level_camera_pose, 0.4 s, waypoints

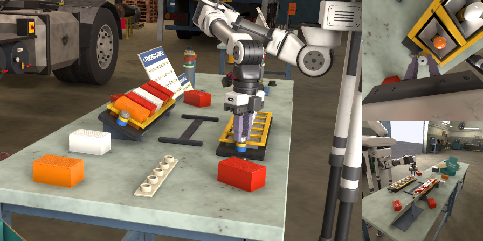R 179 368 1272, 0 100 0, 72 0 69, 25. Base. Camera 427, 1 25 97, 100 -4 0
R545592568500600500572500569025 B500500500

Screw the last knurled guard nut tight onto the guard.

R545592568500600500579500561040
